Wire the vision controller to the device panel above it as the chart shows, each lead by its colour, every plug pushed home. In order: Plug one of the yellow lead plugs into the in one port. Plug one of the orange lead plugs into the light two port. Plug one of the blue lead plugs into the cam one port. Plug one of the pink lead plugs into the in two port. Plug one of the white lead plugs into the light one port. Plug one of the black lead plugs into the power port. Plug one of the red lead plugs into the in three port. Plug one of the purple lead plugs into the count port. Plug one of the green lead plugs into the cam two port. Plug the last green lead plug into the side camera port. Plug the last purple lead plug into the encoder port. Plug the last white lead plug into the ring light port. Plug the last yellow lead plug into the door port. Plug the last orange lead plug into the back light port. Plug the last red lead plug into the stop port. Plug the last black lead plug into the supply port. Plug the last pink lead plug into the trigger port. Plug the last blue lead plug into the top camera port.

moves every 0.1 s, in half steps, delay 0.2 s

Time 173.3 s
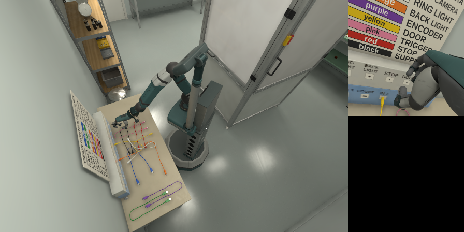C558 R405763383474586456405470498017t516524606i517569608m507543574e502667438

R546502383484490483500
R545506385484490483500
R543520392487492484500
R540538400490492485500
R535562411491492488500
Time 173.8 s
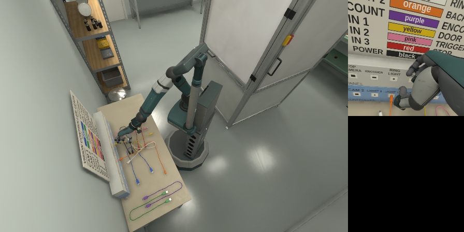C558 R417765354491581443401485493017t516524606i517569608m507543574e501669429

R533580420492492490500
R529592428494494491500
R528596431495494493500
R529598432495494493500
R529600432495494493500
